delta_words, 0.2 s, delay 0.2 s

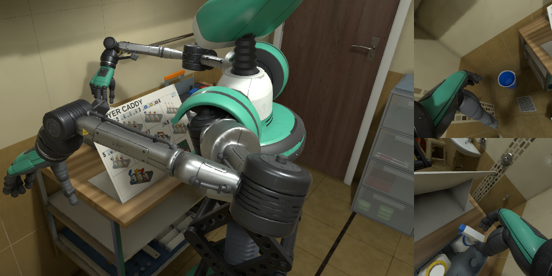R -361 592 1215, 2 100 0, -26 0 -96, 32, tips 15 23 125, 23 71 125, 6 70 126, -10 40 66, -22 39 59. L -298 462 531, 1 100 0, 94 -1 -35, 96, tips 15 12 123, 21 -106 124, 4 -106 125, -12 -107 122, -28 -104 102. Base. Camera 797, 2 52 86, 100 -4 0

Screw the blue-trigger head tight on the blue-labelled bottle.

R down 22 ccw 2 close 13t500507500i500494500m500493500r500500499l500500499 L right 0 B500500500
